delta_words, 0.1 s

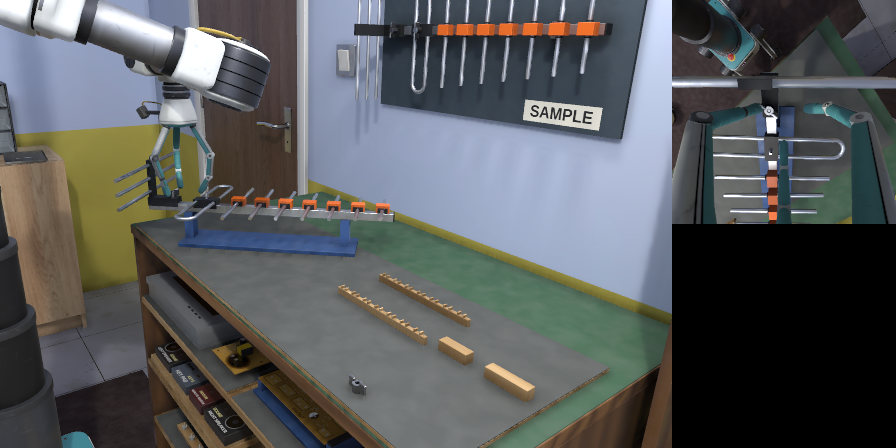R -347 326 1227, 0 100 -1, 59 0 81, 71, tips 0 -43 200, 36 20 200, -36 20 199. Base. Camera 453, 1 32 95, 100 -2 0

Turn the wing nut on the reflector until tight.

R left 6 away 5 tipaway 0 open 1t500499500i500500500m499500500 B500500500
